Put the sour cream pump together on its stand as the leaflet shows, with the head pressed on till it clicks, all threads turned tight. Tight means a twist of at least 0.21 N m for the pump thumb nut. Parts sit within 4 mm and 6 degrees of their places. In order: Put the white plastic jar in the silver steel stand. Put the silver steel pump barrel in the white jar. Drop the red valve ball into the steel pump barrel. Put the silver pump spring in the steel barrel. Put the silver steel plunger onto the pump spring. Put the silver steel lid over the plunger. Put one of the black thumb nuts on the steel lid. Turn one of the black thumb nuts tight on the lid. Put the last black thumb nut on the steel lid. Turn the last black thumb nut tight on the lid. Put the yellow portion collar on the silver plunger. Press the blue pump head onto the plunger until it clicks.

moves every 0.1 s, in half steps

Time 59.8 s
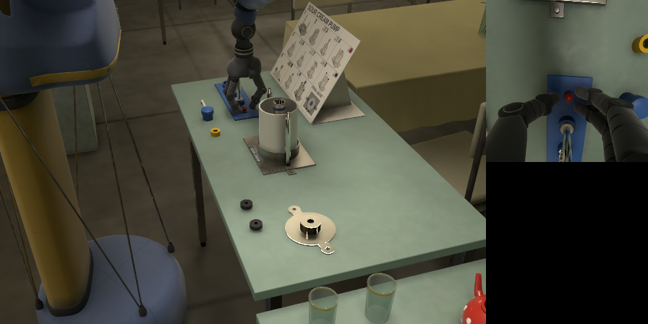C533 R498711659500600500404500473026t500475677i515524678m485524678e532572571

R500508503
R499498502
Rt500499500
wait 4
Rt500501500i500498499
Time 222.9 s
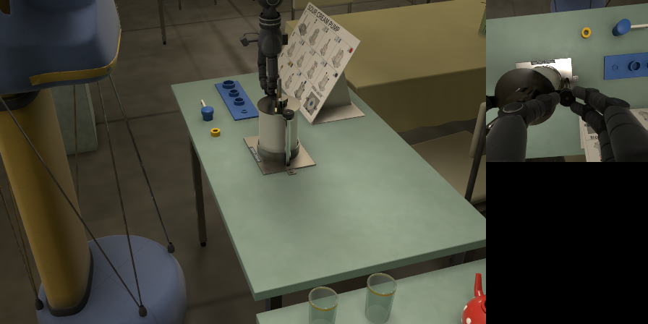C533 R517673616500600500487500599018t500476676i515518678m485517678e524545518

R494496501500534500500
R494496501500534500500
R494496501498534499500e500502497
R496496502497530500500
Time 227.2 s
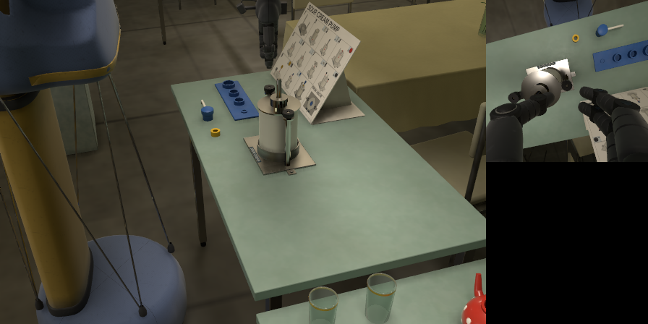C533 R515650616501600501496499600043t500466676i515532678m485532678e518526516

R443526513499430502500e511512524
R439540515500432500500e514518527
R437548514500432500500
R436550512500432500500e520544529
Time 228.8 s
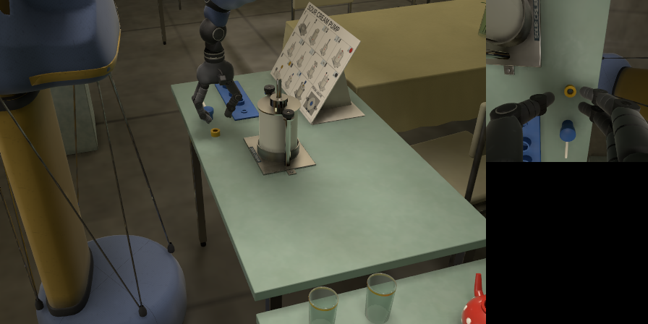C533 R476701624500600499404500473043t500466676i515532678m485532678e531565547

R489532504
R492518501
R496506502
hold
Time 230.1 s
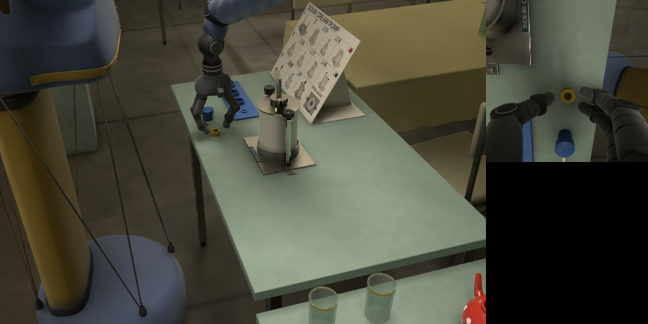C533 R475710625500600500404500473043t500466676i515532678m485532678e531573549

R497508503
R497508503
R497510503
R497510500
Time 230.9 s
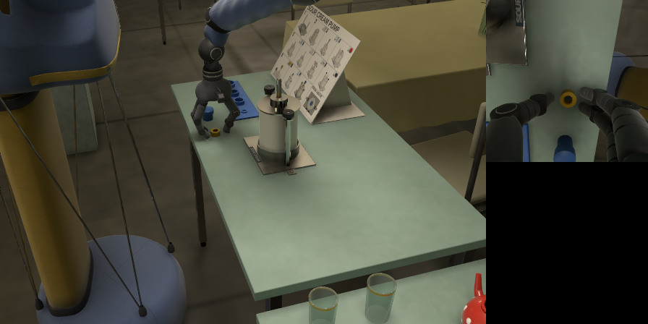C533 R475714625500600500404500473043t500466676i515532678m485532678e531577549

R499498502
hold
hold
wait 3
R496498502501498498500t500504500i500495500m500495500
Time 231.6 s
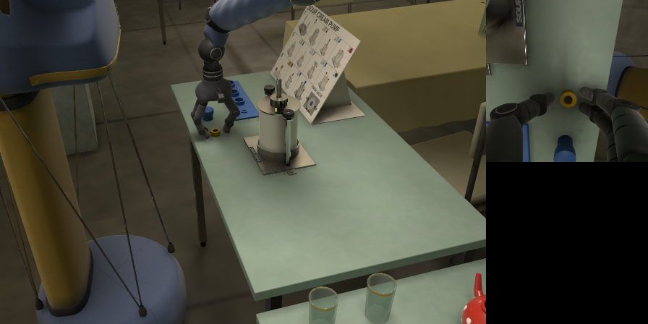C533 R475714625500600500404500473043t500466676i515532678m485532678e531577549

hold
Rt500504500i500495500m500495500
R499498502t500504500i500495500m500495500
Rt500504500i500495500m500495500
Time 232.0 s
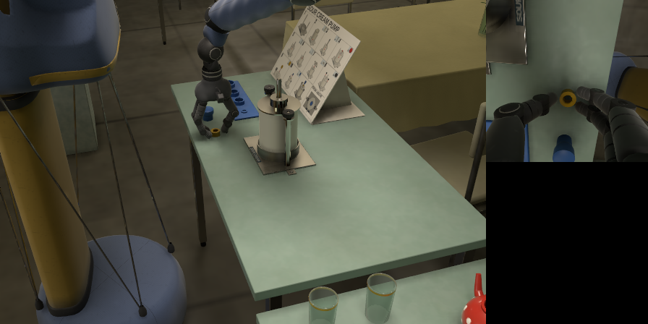C533 R474714625500600500404501472031t500472676i515525678m485525678e531577549

Rt500504500i500495500m500495500
Rt500504500i500495500m500495500
Rt500504500i500495500m500495500
Rt500504500i500495500m500495500
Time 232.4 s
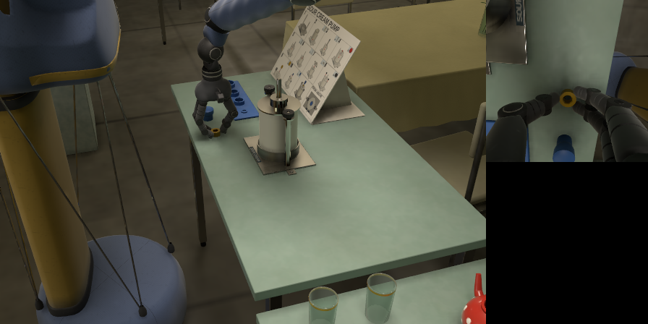C533 R475714625501600500404501472021t500476677i515520678m485520678e531577549

Rt500500501i500499500m500499500
Rt500504499i500497499m500497499
Rt500509496i500494497m500494497
Rt500512495i500491496m500492496
Ri500492497m500492497
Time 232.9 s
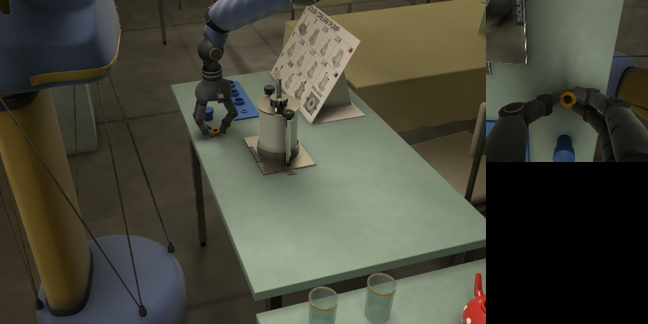C533 R475714625501600500404501472019t500478676i515519678m485519677e531577549

Ri500491497m500491497
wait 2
R500478500
R504458498
R511440496
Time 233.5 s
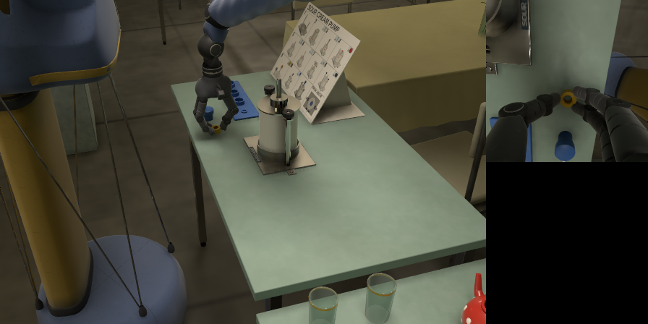C533 R475710625501600500404501472019t500478676i515519678m485519677e531573548

R518430491
R530420486e494424457
R535412482e490414446
R539408483e485418439
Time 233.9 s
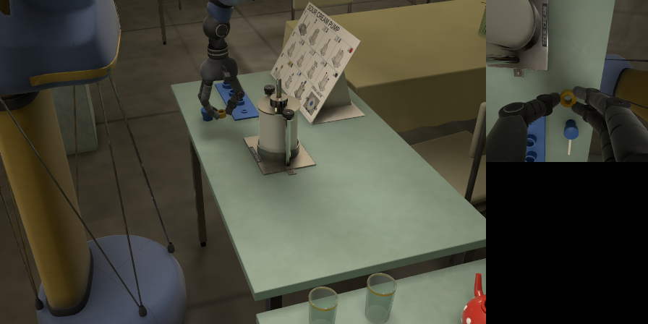C533 R481693621501600501404501472019t500478676i515519678m485519677e530558540

R541408482e481420438
R545412480e476422437
R546412478e473426432
R549414478e470434429
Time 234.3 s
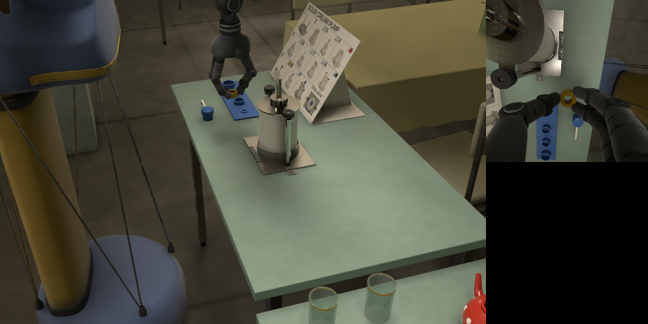C533 R490676617501600501404501472019t500478676i515519678m485519677e525540527

R551416475e466436431
R553418476e465440433
R553418476e464448437
R557424474e464454440
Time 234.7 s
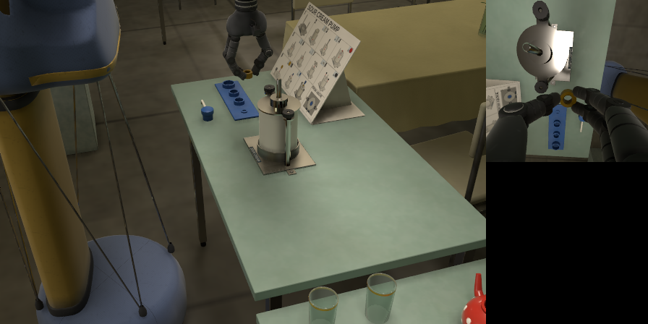C533 R501659612500600501404501472019t500478676i515519678m485519677e518527513

R561436472e466464444
R564460472e474484453
R563484474e483500461
R548506479e494514472
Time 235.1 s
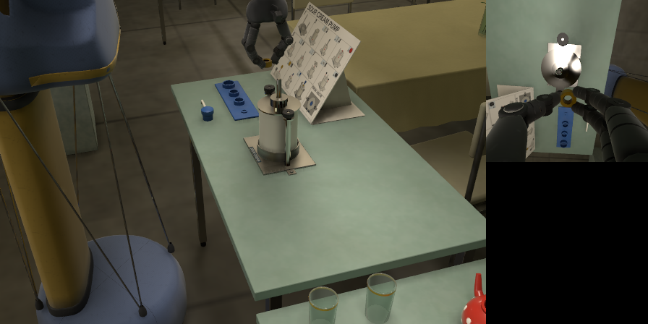C533 R516647604500600501404500472019t500478676i515519678m485519677e512522504

R530516486e500516484
R513514493e501510493
R506506499
hold
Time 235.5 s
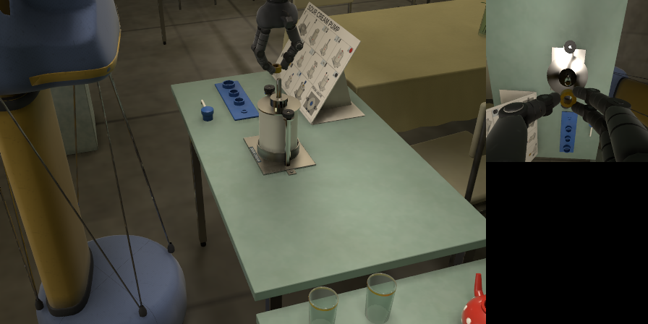C533 R521650602500600500404500472019t500478676i515519678m485519677e512524502

R499498502
hold
hold
hold
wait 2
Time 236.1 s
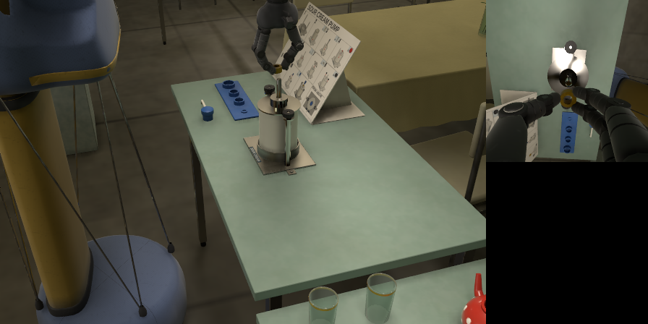C533 R521651602500600500404500472019t500478676i515519678m485519677e512524502

R496496505
hold
hold
hold
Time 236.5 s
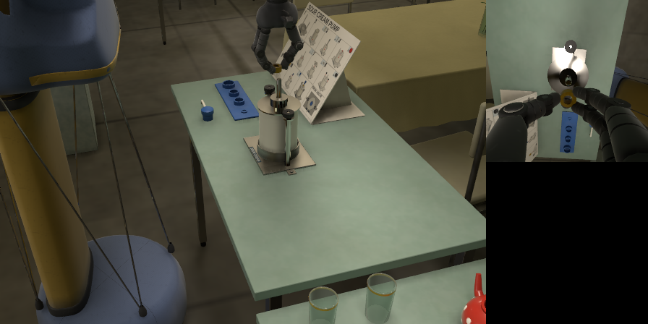C533 R521650602500600500404500472019t500478676i515519678m485519677e512524503

R498498499
R499500494
R499500492
R499500492
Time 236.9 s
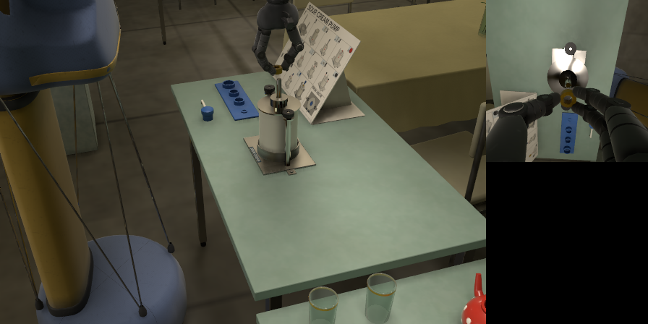C533 R522651601500600500404500472019t500478676i515519678m485519677e512524501

R501498493
R502498491
R500500490
R500500490
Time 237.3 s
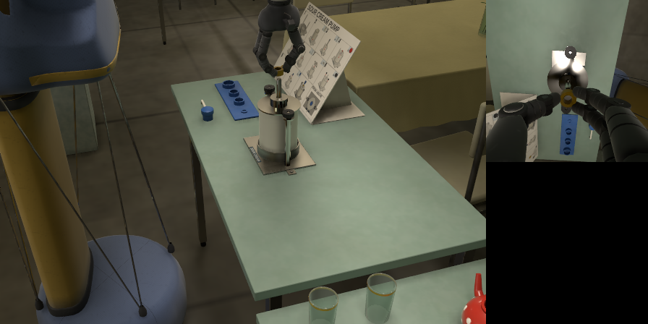C533 R522651599500600500404500472019t500478676i515519678m485519677e511525499

R499500492
R501502493
R499504494
R498506499
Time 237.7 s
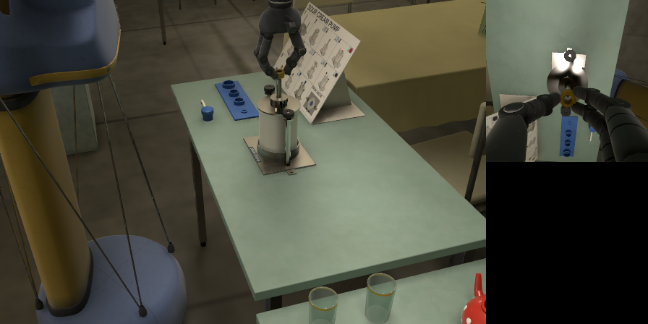C533 R523652597500600500404500472019t500478676i515519678m485519677e510526497

R499508502
R497510503
R497510503
R497510500
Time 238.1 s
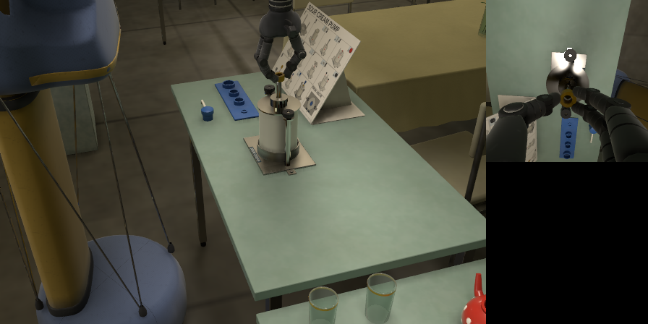C533 R523655597500600500404500472019t500478676i515519678m485519677e511528498

R497508500t500511496m500492498
R496508502
R497508503
R497508503
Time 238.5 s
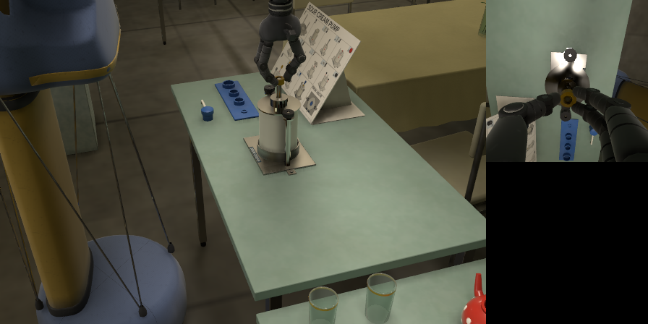C533 R523657597500600500404500472019t500478676i515519678m485519678e512529498

R497508503
R499508502
R499508502
R497508503e501506498
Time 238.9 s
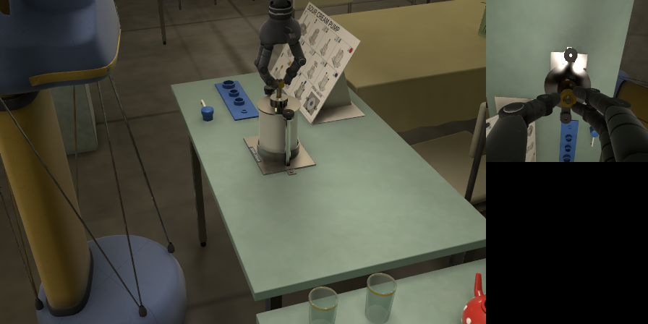C533 R523660597500600500404500472019t500478676i515519678m485519678e512531498

R497510503e501504498
R497508503
R497508500
R497508500
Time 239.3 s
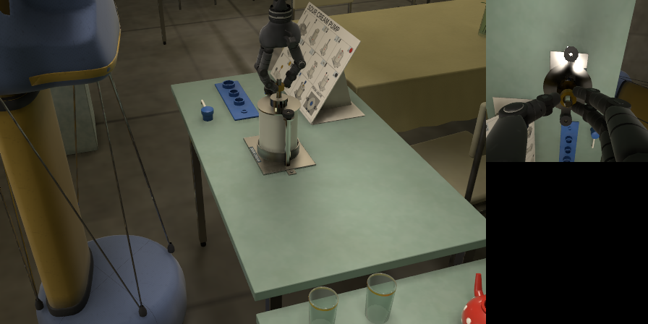C533 R523662597500600500404500472019t500478676i515519678m485519678e513531499

R497510500
R499510502
R499508502
R497508503
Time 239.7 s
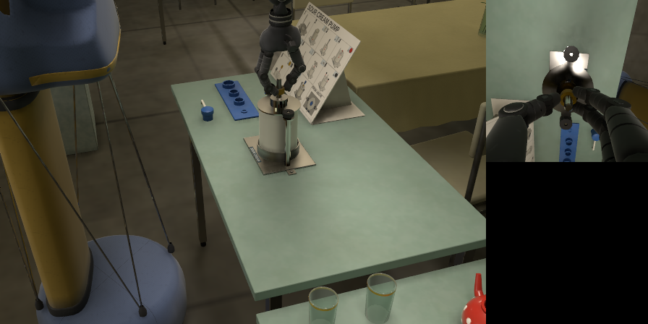C533 R523664597500600500404500472019t500478676i515519678m485519678e514533499

R496508502
R496508502
R496508502
R497510503
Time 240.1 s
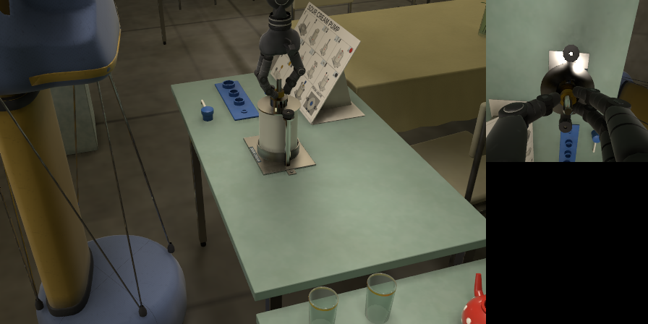C533 R523667597500600500404500472019t500478676i515519678m485519678e514535500

R499510502
R499508502
R499498502
hold
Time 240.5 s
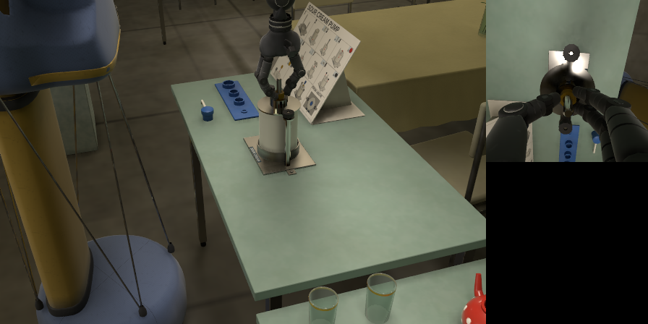C533 R523668597500600500404500472019t500478676i515519677m485519678e514536500

hold
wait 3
Rt500508497i500494498m500494498
Rt500503499i500498499m500498499
Rt500499500i500501500m500501500
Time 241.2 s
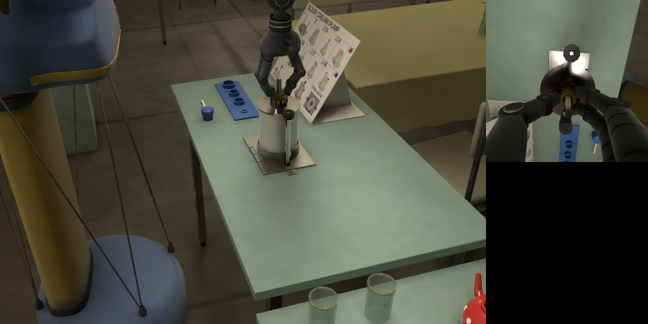C533 R523668597500600500404500472019t500477676i515519677m485519678e514536500

Rt500498500i500502500m500502500
Rt500497500i500503500m500503500
Rt500496500i500505500m500505500
Rt500488500i500515500m500516500
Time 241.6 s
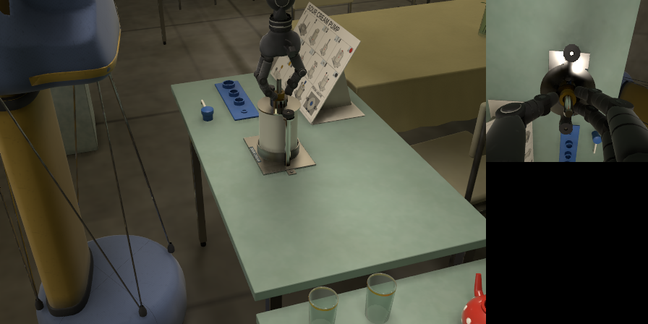C533 R523668597500600500404500472028t500473676i515523677m485523677e514536500

R496496502t500487500i500521500m500522500
Ri500521500m500522500
Ri500508500m500508500
Ri500499500m500499500
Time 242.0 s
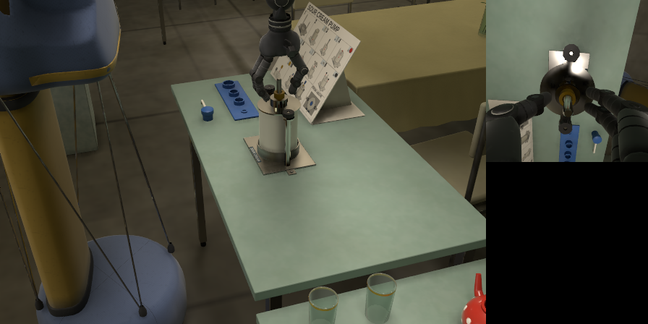C533 R523668597500600500404500472059t500461676i515543677m485543678e514536500

Ri500496501m500495501
Ri500497501
R499494502
R499490502i500499500m500499500
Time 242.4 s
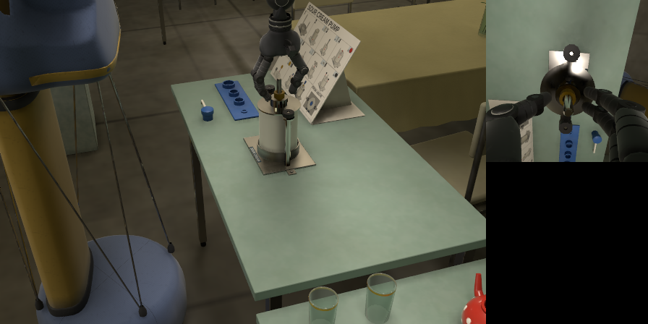C533 R523667597500600500404500472056t500461676i515539678m485539678e514536500

R497474503
R496454502
R491432505
R484422513500500500500e484454495
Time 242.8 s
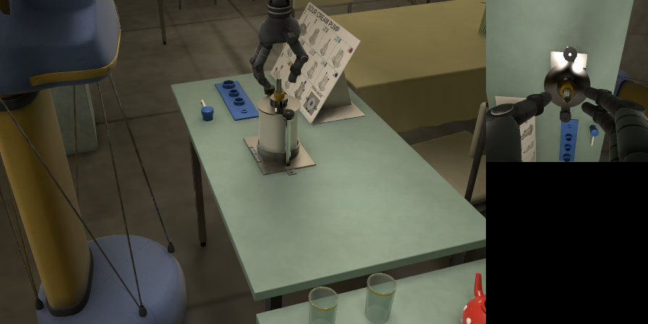C533 R522656597501600501404501472055t500461676i515539678m485539678e512531498

R463430537e495454519
R442450559e510466544
R429484571499498502500e525488564
R425514573e535506575
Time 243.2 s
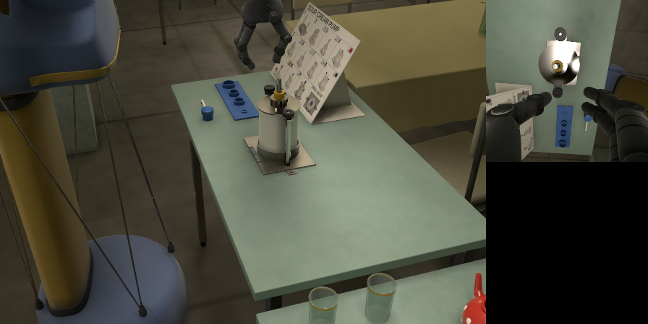C533 R512648607501600500404501472055t500461676i515539678m485539678e514523508

R425540570
R431554565
R432564561502498501500
R436568559e535554587
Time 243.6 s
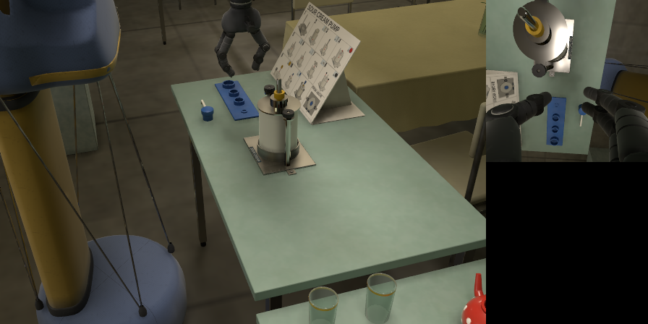C533 R497660622500600500404500471055t500461676i515539678m485539678e523530527

R436570559500498500500
R438570560
R438570560
R439570559
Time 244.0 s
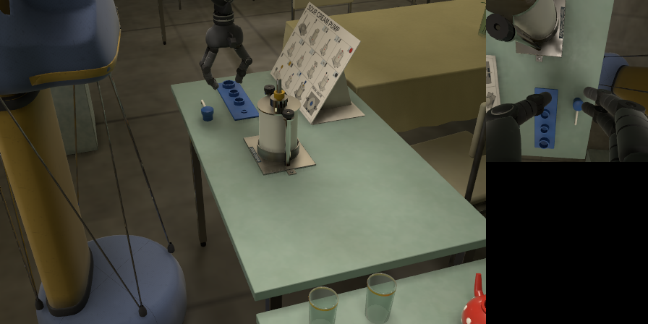C533 R483678636500600500405500470055t500461676i515539678m485539678e530543550

R438568558503498500500e512568590
R439566556e507566586
R447562550e501566581
R455558543500500500500e500560567
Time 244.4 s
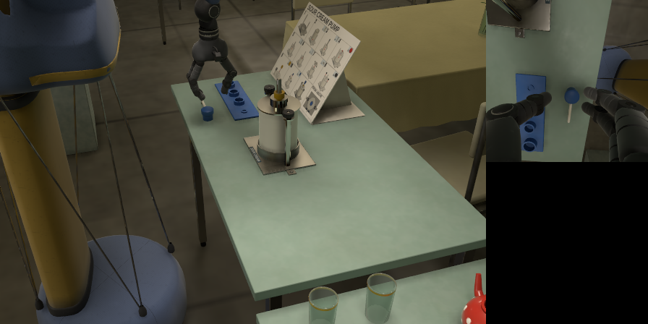C533 R471692647500600500405500469055t500461676i515539678m485539678e531557571

R468548530
R480538518
R490524510
R493512505
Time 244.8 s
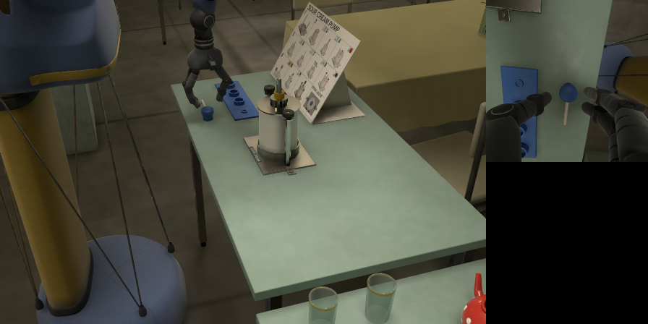C533 R468700651500600500405500469055t500461676i515539678m485539678e531565579

hold
R497500503
hold
hold
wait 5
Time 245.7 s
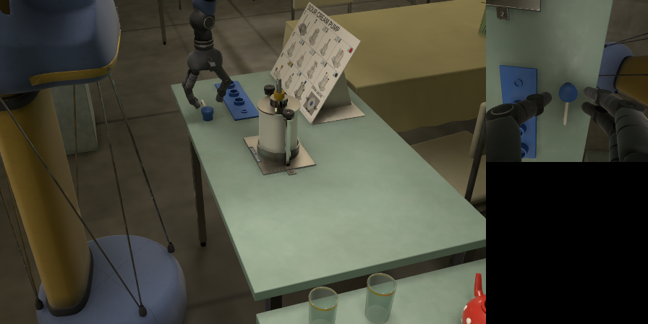C533 R468700651500600500405500469055t500461676i515539678m485539678e531566579

R497520500500504500500
R496540502498506499500
R495544503
R495532503500502500500
